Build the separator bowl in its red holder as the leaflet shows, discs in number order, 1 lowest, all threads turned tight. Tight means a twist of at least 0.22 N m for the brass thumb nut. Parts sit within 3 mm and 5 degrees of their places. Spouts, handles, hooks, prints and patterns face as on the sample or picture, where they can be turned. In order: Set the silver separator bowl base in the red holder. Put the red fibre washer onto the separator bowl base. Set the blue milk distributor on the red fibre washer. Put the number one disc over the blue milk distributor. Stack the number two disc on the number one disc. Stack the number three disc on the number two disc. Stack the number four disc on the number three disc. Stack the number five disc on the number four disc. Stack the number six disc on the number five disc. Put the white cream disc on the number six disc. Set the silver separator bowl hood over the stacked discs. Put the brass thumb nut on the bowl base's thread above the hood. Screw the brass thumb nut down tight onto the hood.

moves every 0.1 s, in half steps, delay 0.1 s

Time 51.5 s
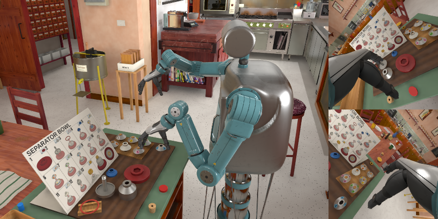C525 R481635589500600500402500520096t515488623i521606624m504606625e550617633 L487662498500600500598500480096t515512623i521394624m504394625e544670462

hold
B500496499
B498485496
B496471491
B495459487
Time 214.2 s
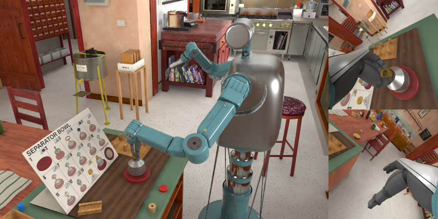C525 R518640657500600500408500540096t515488623i521606624m504606625e589636678 L463687520499600500516500401028t516477624i522434625m504434625e526640461

L500498500500606500500
L500498500498584499500
L500498500498556499500
L500498500498540499500
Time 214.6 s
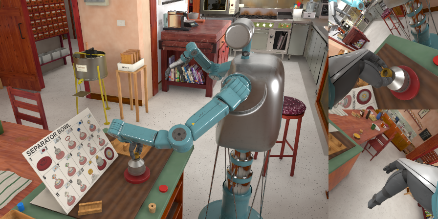C525 R518640657500600500408500540096t515488623i521606624m504606625e589636678 L463687520499600501443501418028t516477624i522434625m504434625e511638479

L500498500498536499500
L500498500497534501500
L499498502497534501500
L499498502498524499500
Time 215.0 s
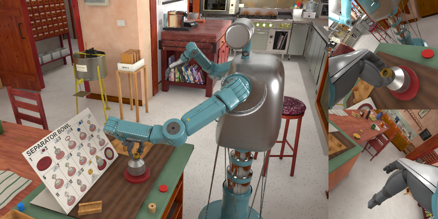C525 R518640657500600500408500540096t515488623i521606624m504606625e589636678 L463687520500600501426501433028t516477624i522434625m504434625e508636484

hold
L500498500
hold
Lt499486497i499510497m501504498
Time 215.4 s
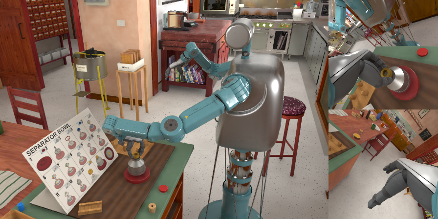C525 R518640657500600500408500540096t515488623i521606624m504606625e589636678 L463687520500600501419501441028t516477624i522434625m503434625e506635487

Lt500494499i499504499m500502499
L500498500499498502500t500501500i500499500m500499500
L500498500500494500500t500501500i500499500
L500498500500486500500t500502500i500499500m500498500
L499500502500456500500t500502500i500498500m500498500
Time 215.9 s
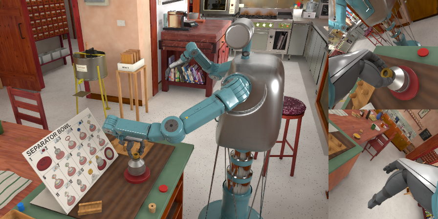C525 R518640657500600500408500540096t515488623i521606624m504606625e589636678 L463687520500600500421500439032t517479624i522432626m504433625e507635486

L499502502500420500500t500504500i500495500m500495500
L501502498500398500500t499504500i500494500m500494500
L500500500500392500500t499502500
L499498502502392501500t499499500
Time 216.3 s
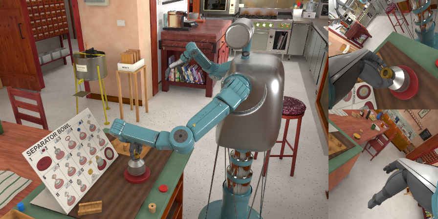C525 R518640657500600500408500540096t515488623i521606624m504606625e589636678 L463687520499600499469499405041t516483624i522426626m504428625e515640474

L499500502502394501500
L500500500502396501500i499500500
L499500502502398501500e551508461
L499500502502398501500e543526486
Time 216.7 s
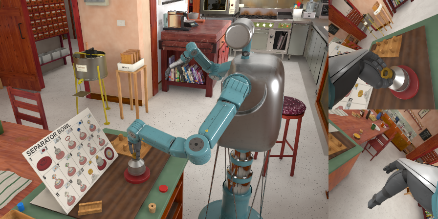C525 R518640657500600500408500540096t515488623i521606624m504606625e589636678 L463687520500600499545499411041t516481624i521425626m504426625e529641459

L499500502502398501500
L497500501500396500500
L496500500500394500500
L496500498500392500500
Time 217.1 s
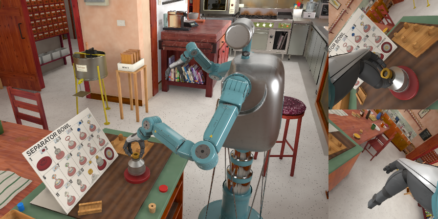C525 R518640657500600500408500540096t515488623i521606624m504606625e589636678 L462687520500600499594500466040t515481624i521425626m504426625e536648459

L498500499500392500500
L498500499498392499500
L498502499498394499500
L502502501498420499500
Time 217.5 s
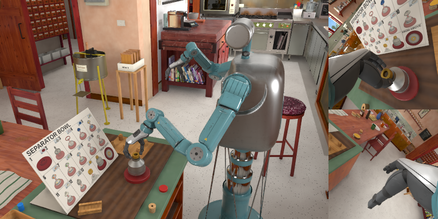C525 R518640657500600500408500540096t515488623i521606624m504606625e589636678 L462687520500600501585500552040t515481624i521425626m504426625e532662483

L504500502498462499500
hold
hold
L499502502i500502500
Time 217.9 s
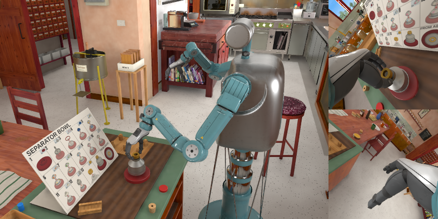C525 R518640657500600500408500540096t515488623i521606624m504606625e589636678 L462687520500600500575500566040t515481624i521425626m504426625e531663488

Lt500495500i500506500m501505500
L500500500498502499500i500506500
L500500500500504500500i500506500m500505500
L498500499500504500500t500501500i500506500m500505500
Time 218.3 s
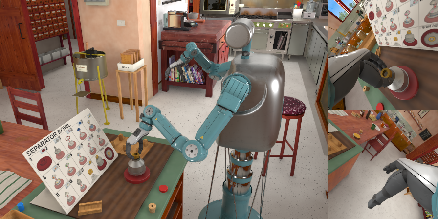C525 R518640657500600500408500540096t515488623i521606624m504606625e589636678 L462687520500600499576500565033t516478624i521430626m504430625e530663488

L498500499500512500500i500502500m500505500
L500500500500524500500m500505500
L502500501500554500500t500495500i500504499m500500499
L502502501500586500500t500488498i500508498m500501499
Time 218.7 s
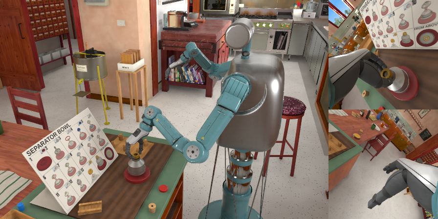C525 R518640657500600500408500540096t515488623i521606624m504606625e589636678 L462687520500600499585500553032t516480624i521432626m504434626e531662485

L502502501500600500500t500486497i500510497m500503498
L502500501501602498500t500486497i500510497m500504499
L502500501501602498500t500485497i499511497m500505499
L502500501502602501500t500484496i499512496m501505498
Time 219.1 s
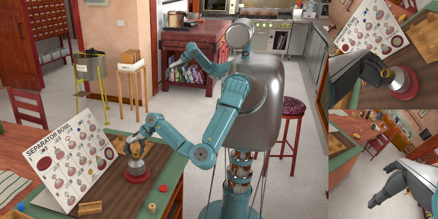C525 R518640657500600500408500540096t515488623i521606624m504606625e589636678 L462687520500600499599499483028t516477624i521434625m504434625e536655467

L502500501502602501500
L501500498501602498500
L499500497501602498500t501484496i500512497
L499500497502602501500
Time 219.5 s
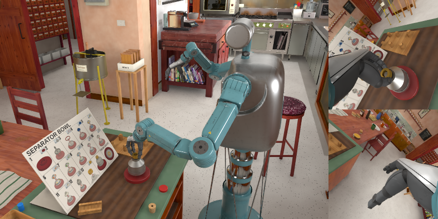C525 R518640657500600500408500540096t515488623i521606624m504606625e589636678 L463687520500600499552499415028t516477624i521434625m504434624e531641457

L499500497502602501500
L501500498501602498500
L500500500498602499500
L498500499498604499500
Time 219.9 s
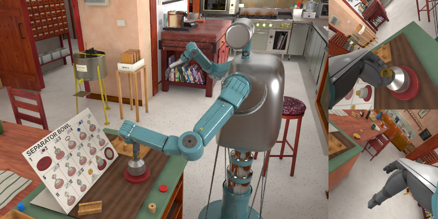C525 R518640657500600500408500540096t515488623i521606624m504606625e589636678 L463687520499600500489500401028t517477624i522434626m504434625e523641465

L498500499500604500500
L498498499498596499500
L500498500498562499500
hold
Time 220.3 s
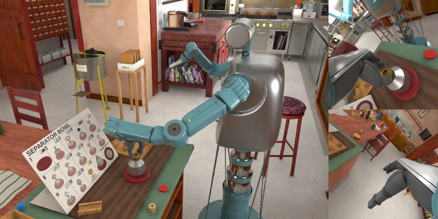C525 R518640657500600500408500540096t515488623i521606624m504606625e589636678 L463687520499600501428500431028t517477624i522434626m504434625e509637482

hold
hold
Lt499488497i499509497m500504499
L499498502498498499500t500496499i500503499m500501499
L500498500500492500500t500501500i500499500m500499500
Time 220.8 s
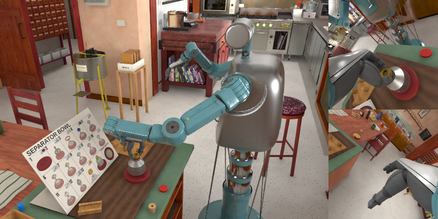C525 R518640657500600500408500540096t515488623i521606624m504606625e589636678 L463687520500600501425500434028t517477624i522434626m504434625e508636485

L500500500500482500500t500501500i500499500
L499500502499450502500t500502500i500498500m500498500
L499500502500416500500t500502500i500498500m500497500
L500500500500400500500t500504500i500494500m500494500
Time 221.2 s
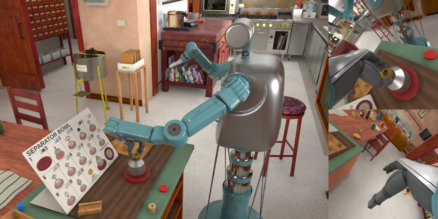C525 R518640658500600500408500540096t515488623i521606624m504606625e589636678 L463687520499600500438500422032t517479624i522432626m504432625e511638480

L500500500500396500500t499504500i499494500
L500500500502396501500t499501500m500496500
L500500500502396501500t499499500
L499500502502398501500
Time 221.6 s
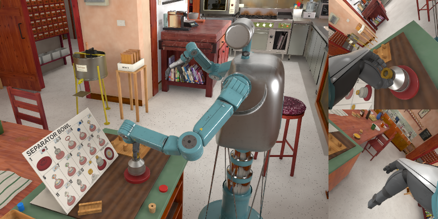C525 R518640657500600500408500540096t515488623i521606624m504606625e589636678 L463687520499600499509499400042t516483624i522426626m504427625e524641463

L498500504503402499500e544516475
L499500502503400499500e539540502
L498502499500396500500
L496500498500396500500
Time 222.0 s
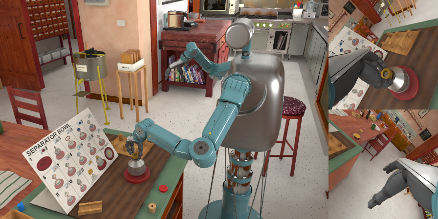C525 R518640657500600500408500540096t515488623i521606624m504606625e589636678 L463687520500600499574500432041t516481624i521425626m504426625e534645457

L496500498500396500500
L496500498500394500500
L498502499498394499500
L500500500498396499500
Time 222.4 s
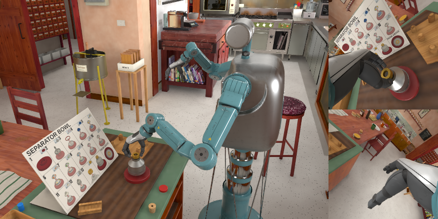C525 R518640657500600500408500540096t515488623i521606624m504606625e589636678 L462687520500600500600500503041t515481624i521425626m504426625e536656469

L502500501498400499500
L502502501498434499500
L501502503496474498500
hold
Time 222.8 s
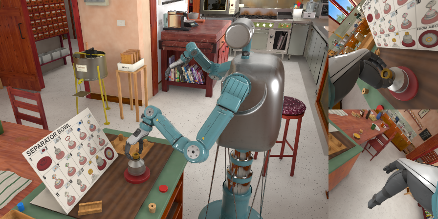C525 R518640658500600500408500540096t515488623i521606624m504606625e589636678 L462687520499600500577500564041t515482624i521425626m504426625e532663487

hold
Lt500498500i500503500m500501501
L500500500501502498500t500495500i500506500m500504501
hold
